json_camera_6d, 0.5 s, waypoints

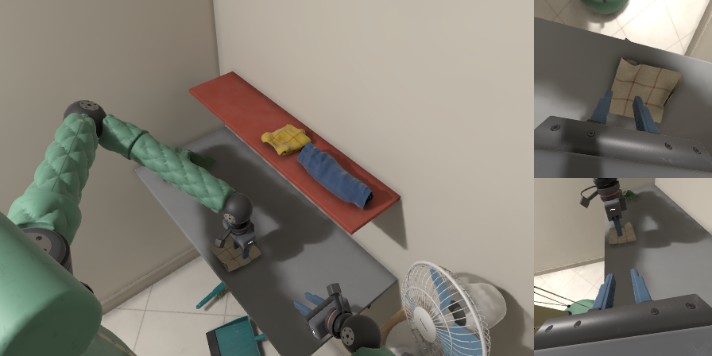R 97 325 1085, -53 -11 84, 78 -45 44, 28. L -83 230 1311, 0 69 72, -62 -57 55, 37. Base. Camera 1164, 0 -69 -72
{"right": {"position": [0.097, 0.325, 1.085], "rotation": [-0.330, -0.887, -0.323, 0.780, -0.449, 0.436], "gripper": 0.028}, "left": {"position": [-0.083, 0.230, 1.311], "rotation": [-0.788, 0.445, -0.425, -0.615, -0.568, 0.546], "gripper": 0.037}, "base": [0.000, 0.000, 0.000]}

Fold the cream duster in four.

{"right": {"position": [0.097, 0.325, 1.085], "rotation": [-0.330, -0.887, -0.323, 0.780, -0.449, 0.435], "gripper": 0.028}, "left": {"position": [-0.072, 0.262, 1.321], "rotation": [-0.788, 0.443, -0.427, -0.614, -0.606, 0.506], "gripper": 0.037}, "base": [0.000, 0.000, 0.000]}
